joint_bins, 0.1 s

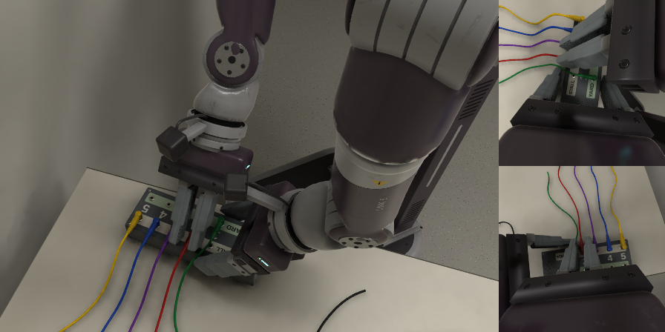R joints -49 39 78 25 82 -4 103, 435 224 861, 46 42 -78, 68 -73 0, 14. L joints 33 64 16 114 -66 -45 161, 395 232 835, 45 -48 -75, -74 -68 0, 73. Torso joints 786. Camera 533 537 1460, -29 -51 -81, -90 43 5

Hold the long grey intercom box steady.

128 130 126 128 128 128 128 39 128 128 128 128 128 128 128 197 128
